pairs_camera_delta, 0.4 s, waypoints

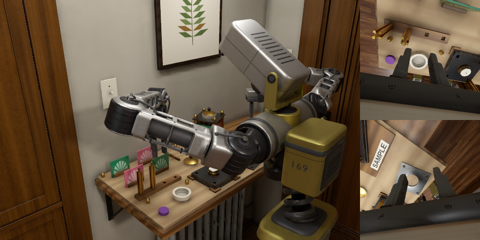R 347 -20 1419, 2 93 38, 100 -2 -1, 48. L -73 115 1150, 2 92 38, 73 -27 62, 33. Base. Camera 702, -2 -93 -37

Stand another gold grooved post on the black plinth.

R: position x=+0 y=+0 z=+0 | L: position x=-29 y=+13 z=-15 rotation rx=-0.2 ry=-0.1 rz=+0.3 | base forward=+0 left=+0 turn_left=+0.0
